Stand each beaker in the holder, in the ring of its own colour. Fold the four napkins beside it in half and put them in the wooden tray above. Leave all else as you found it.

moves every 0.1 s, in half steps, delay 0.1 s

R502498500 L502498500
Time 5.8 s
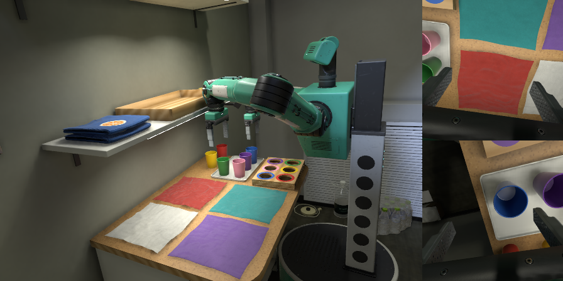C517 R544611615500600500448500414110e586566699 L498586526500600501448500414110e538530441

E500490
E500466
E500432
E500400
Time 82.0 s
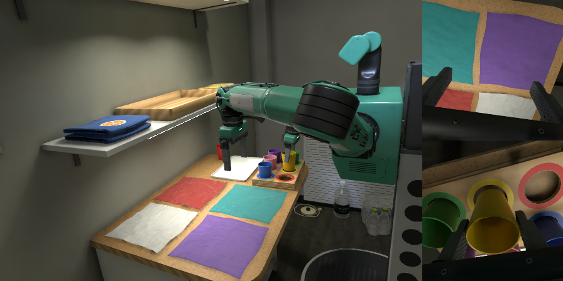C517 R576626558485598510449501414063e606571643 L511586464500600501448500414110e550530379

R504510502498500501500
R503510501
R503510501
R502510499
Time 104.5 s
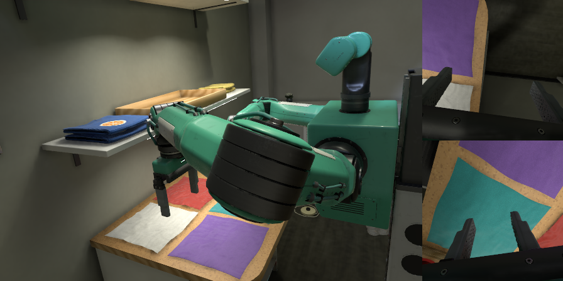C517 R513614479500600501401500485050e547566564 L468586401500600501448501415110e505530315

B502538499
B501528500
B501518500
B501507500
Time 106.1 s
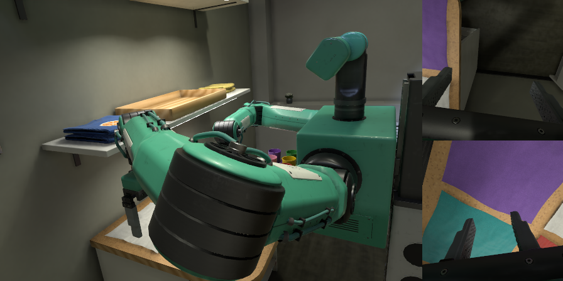C517 R504614467500600500401500485050e540566553 L459586388500600501448501415110e498532303

L502510485504502500500e509516488
L502512485504504500500e508522483
L504516484506504499500e506530482
L504522484507506496500e505536481
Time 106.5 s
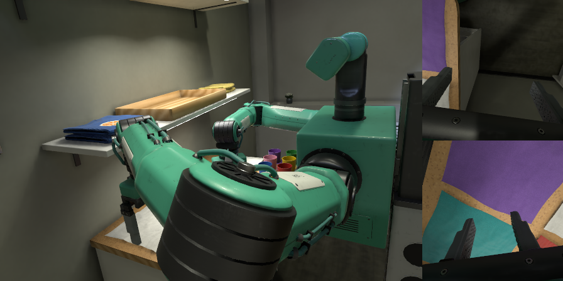C517 R504614467500600500401500485050e540566553 L459589385501600505445504416110e500537299

L505524485507508496500e505540481
L507528489508510498500e505546481
L508532493508512498500e500552484
L509534499510514497500e494558487
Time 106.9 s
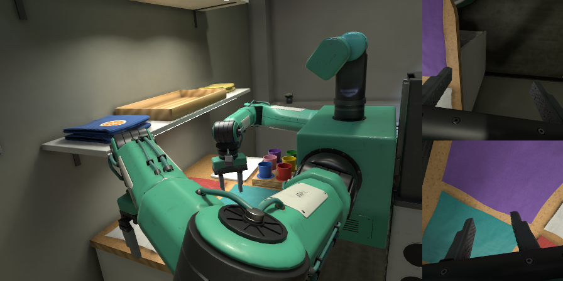C517 R504614467500600500401500485050e540566553 L459596382504599510440511421110e501547295

L510536505510518497500e491560489
L514538512510522497500e486568492
L517540520510524497500e480572498
L516540530511526498500e472572508
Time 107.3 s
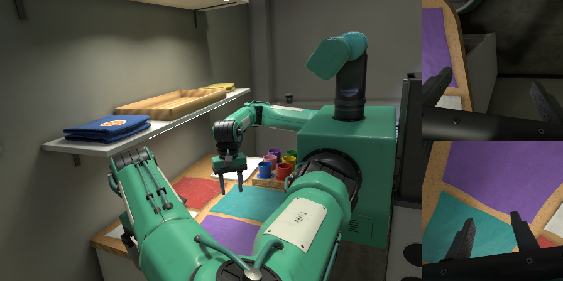C517 R504614467500600500401500485050e540566553 L461603384509598516430517431110e498560293

L516538537511528498500e467568511
L520536544509532499500
Re501502497 L521534550508536502500e458560528
L524530555508538502500e453554534
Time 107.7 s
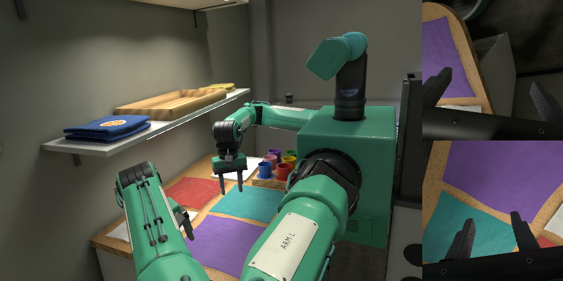C517 R504614467500600500401500485050e540566553 L464612392514597521417523449110e491574297

L524524558508538505500e451542542
L525520560506540506500e448536546
L526516559504542507500e447526551
L528514558502542508500e449516550
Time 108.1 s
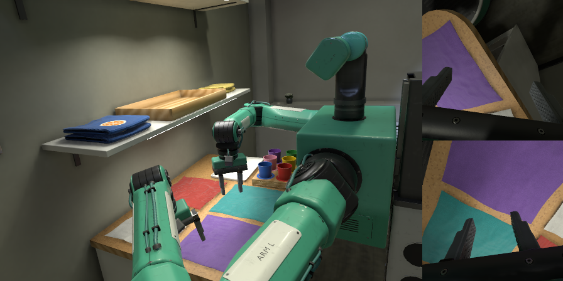C517 R504614467500600500401500485050e540567553 L469617405517596521405521477110e480581306

L525510553501540509500e450504552
L525506548499540510500e451498553
L523504545497538511500e453492554
L522504540496536512500e457486552
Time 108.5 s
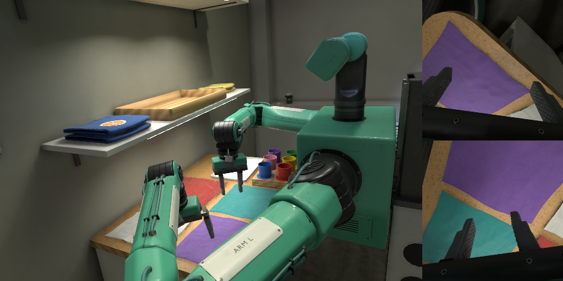C517 R504615467500600500401500485050e540567553 L474620416515598515401515507110e470581317

L520504532496534512500e464480552
L517502527496532512500e469478545
L515500524494530513500e470474544
L511500519493526511500e475476539
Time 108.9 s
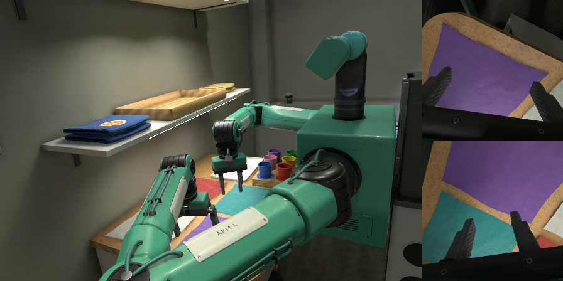C517 R504615467500600500401500485050e540567553 L477621423508599507406506533110e463576327

L509498515494522509500e479472534
L509500511494520509500e485480530
Re501502502 L507498508495516508500e486480527
Re500498500 L504496507495512508500e491482520
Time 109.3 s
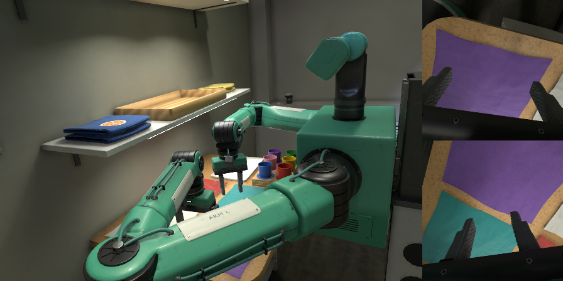C517 R504614467500600500401500485050e540567553 L479621426503600502411502546110e459571334

L503498505496510505500e492488517
L504498502
L502496503501502502500
L503500501
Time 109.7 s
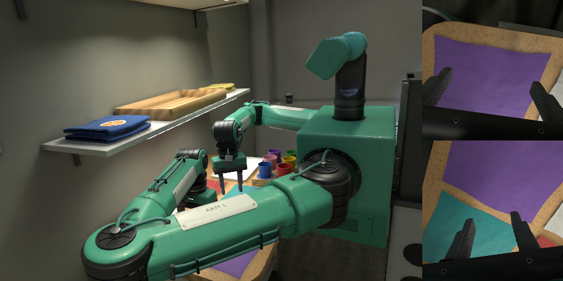C517 R504614467500600500401500485050e540566553 L479621426500600500414500550110e458569336

hold
hold
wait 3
L505496501
hold
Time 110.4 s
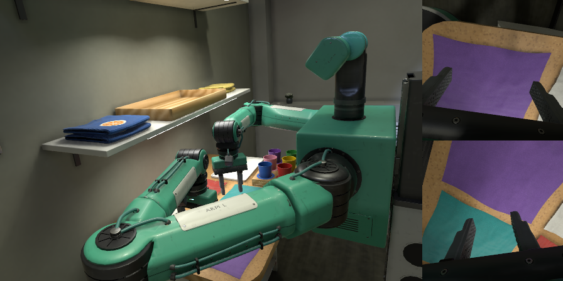C517 R504614467500600500401500485050e540566553 L479621426500600501414500551110e459569336

hold
L503498501498500501497
R503502501500502500500 L503500501
R503506501500506500500 L503502501500500500493
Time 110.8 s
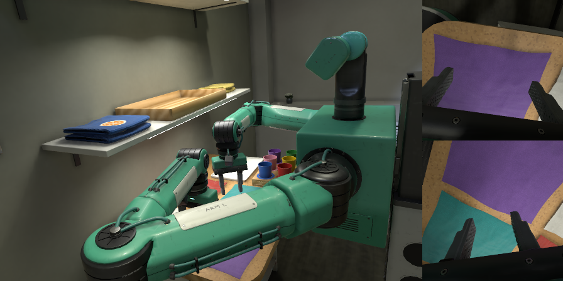C517 R504615467500600500401500485050e540566553 L479621427500600500414500551107e458569336

R503512501500514500500 L503508501
R503518501500518500500 L503512501500500500490
R502524503500522500500 L504516502
R502526503500526500497 L504518502500500500490
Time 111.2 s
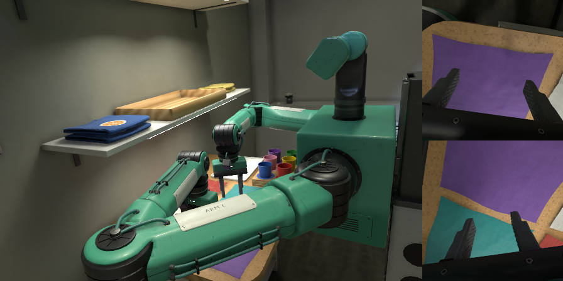C517 R504619467501600500400501500050e540568553 L479624427500600500414500551081e458571336

R502528503500528500500 L504518502
R504528502501528502500 L503518501500500500490
R502528503499528503500 L503520501
R502528503498528501500 L504520502498500501490
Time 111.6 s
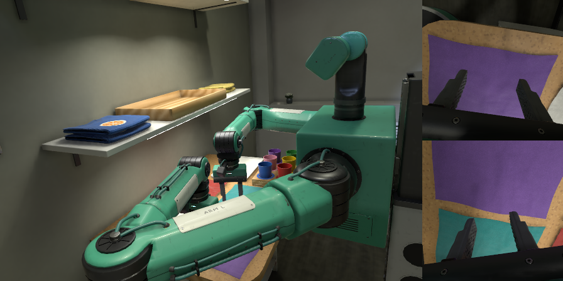C517 R504625468500600500402500519047e540571554 L480628427500600500414500551070e458573336

R502528503500526500500 L504518502e496502505
R504528502500528500497 L504518502500500500491
R503528501500528500497 L503518501
R502528503500526500500 L503520501500500500494
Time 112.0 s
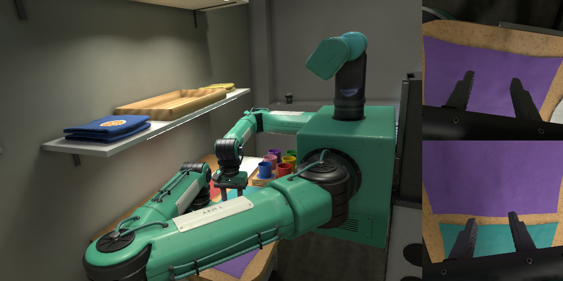C517 R504631468500600500408500539044e541575554 L480633427500600500414501551051e458574337

R502528503500520500500 L503522501
R502528503501516502500 L504524502
R503528501501510502500 L503524501
R504524500500506500500 L503522501
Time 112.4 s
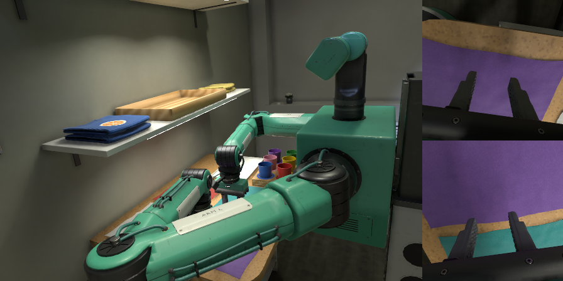C517 R504639469500600500413500550044e541579554 L480639427500600499414501551045e458576338

R503516501 L503516501
R501510502 L503508501
hold
hold
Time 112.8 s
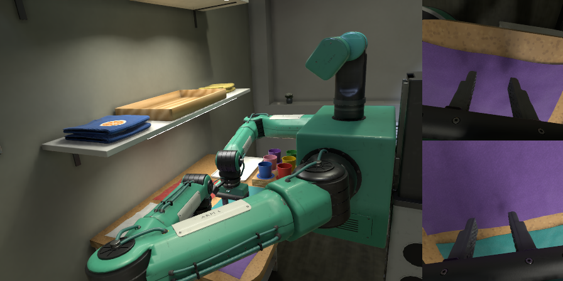C517 R504641469500600500414500551044e541581554 L480641427500600499414501551045e458578338

hold
R502502499 L503502501
R502506499 L501506502
R503512501 L501512502
R501516502 L503516501501500502500
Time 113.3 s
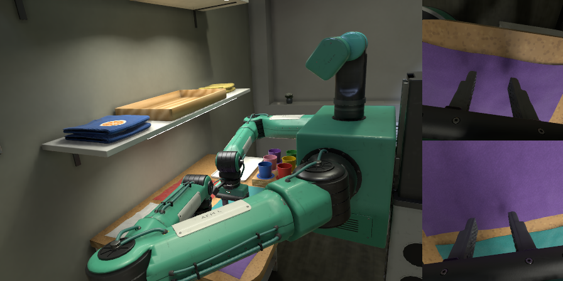C517 R504642468500600500414500551044e541582554 L480642428500600500414501551045e458578338

R501518502498500501500 L503518501
R502516499 L502518499
R502512499 L503514501
R500508500 L503508501
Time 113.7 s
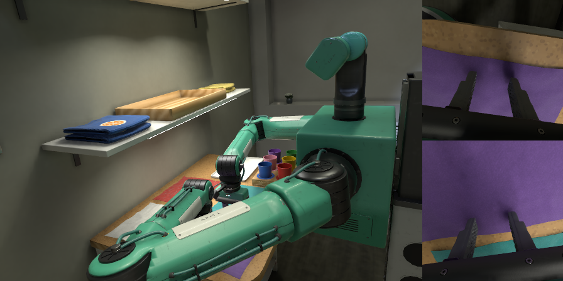C517 R504646469500600500414500551044e542584554 L480646428500600500414500551045e458580338

hold
R503500501
hold
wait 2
R503502501 L502500499
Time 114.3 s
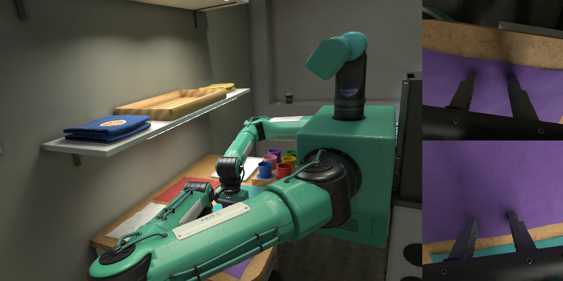C517 R504647469500600500414500551044e542584554 L480647428500600500414500551045e458581338

R503504501 L502502499
R503504501 L503504501
R503504501 L503504501
R503504501 L503504501500500500497
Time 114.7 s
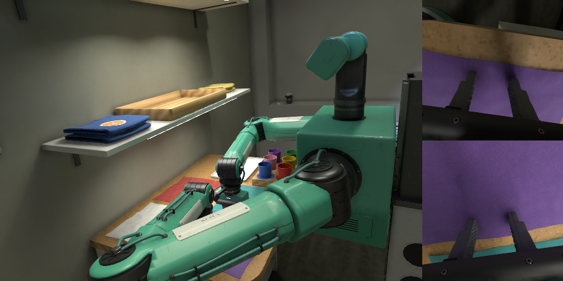C517 R504648468500600500414500551044e542585554 L480647427499600500414499551045e458581338

R501504502
hold
R503504501
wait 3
R501504502500500500496 L503504501500500500497
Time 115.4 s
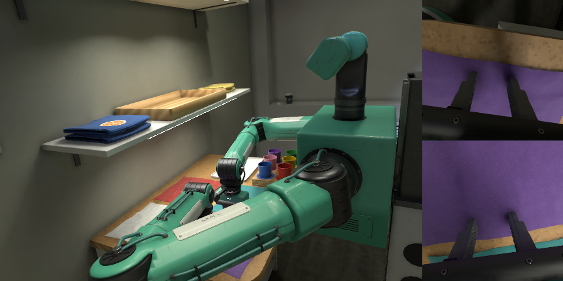C517 R504648468499600500414500550044e542585554 L480647428499600500414499551043e458581338

hold
L503502501
hold
R503504501500500500494 L503502501499500498495
L503504501
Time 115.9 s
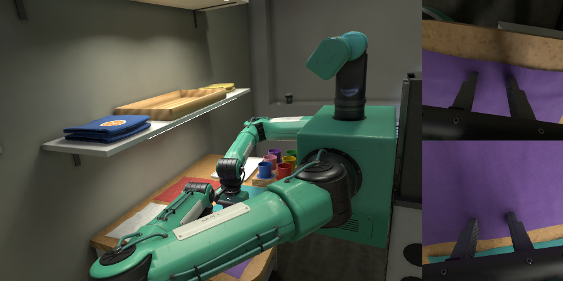C517 R504648469499600500414499550035e542585554 L480647428499600500414499551036e458581338

hold
R503502501
R503504501499500498495 L503502501500500500495
hold
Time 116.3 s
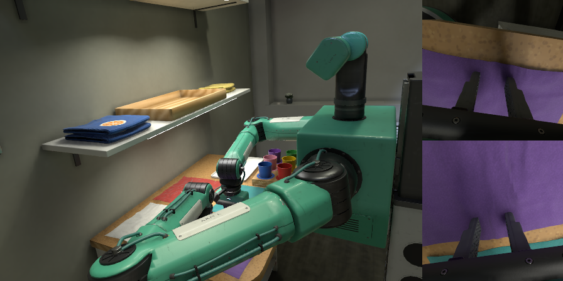C517 R504648469500600500414500550030e542585554 L480647428499600500414499550031e458581338

hold
L504504500
R503504501500500500496 L504504500499500498495
hold
hold
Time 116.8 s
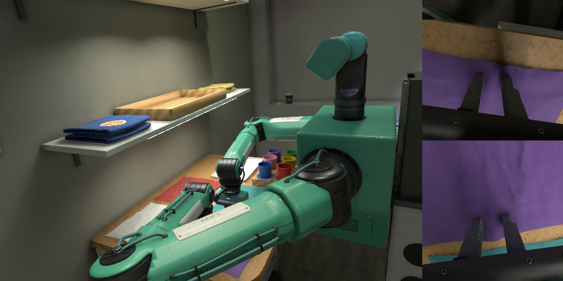C517 R504648469499600500414500551027e542585554 L480647428500600500414500550026e458581338

hold
R504502500500500500495 L504502500500500500495
hold
R503504501
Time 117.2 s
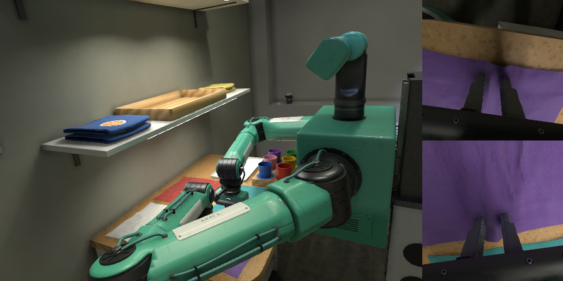C517 R504648469499600500414499551022e542585554 L480647428499600500414499550022e458581338

L503504501
R503504501499500498495 L503504501499502498496
hold
L504504500500500500500
hold
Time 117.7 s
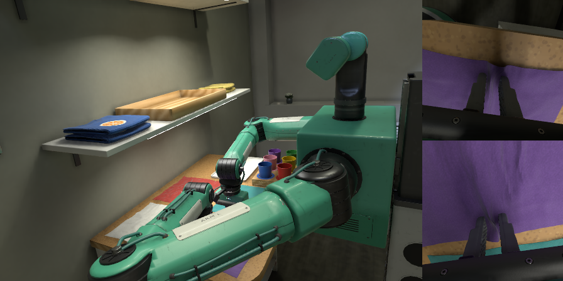C517 R504648469500600500414500551018e542585554 L480647428499600500414499551018e458581338

R504504500500500500495 L504504500500500500495
L503504501499500498500
hold
hold
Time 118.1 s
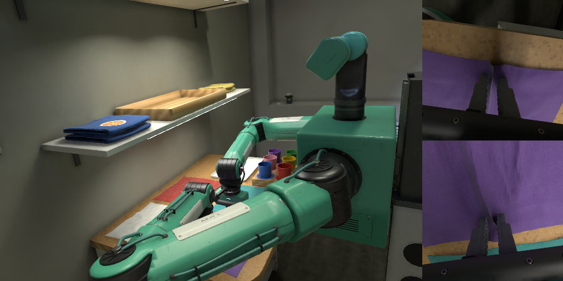C517 R504648469500600500414500551013e542585554 L480647428500600500414500551013e458581338

R504504500500500500496 L502502499500500500496
hold
L504504500
hold
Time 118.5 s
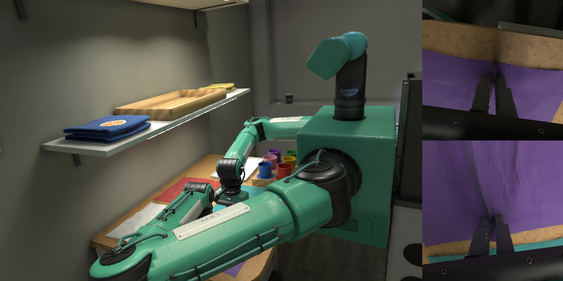C517 R504648469499600500414499551009e542585554 L480647428499600500414499551009e458581338

R503504501499500498497 L503504498500500500497
hold
R503504501500500500503 L502504499499500498504
hold
